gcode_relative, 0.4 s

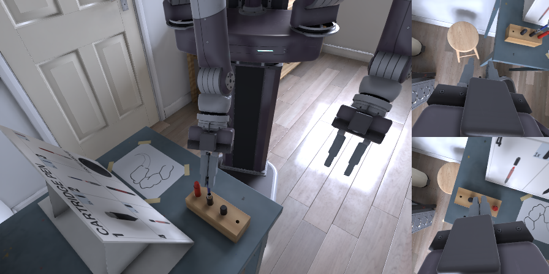R 503 1 131, 56 4 -83, 7 -100 0, 6. L 417 272 163, 58 -26 -77, -40 -92 0, 30. Base. Camera 832 119 584, -70 -25 -67, -29 96 -5

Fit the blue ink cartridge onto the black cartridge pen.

T1 G91 G1 X0.1 Y0.4 Z-1.0 A0.0 B0.0 C0.0 S6.0
T2 G91 G1 X0.2 Y0.3 Z-0.2
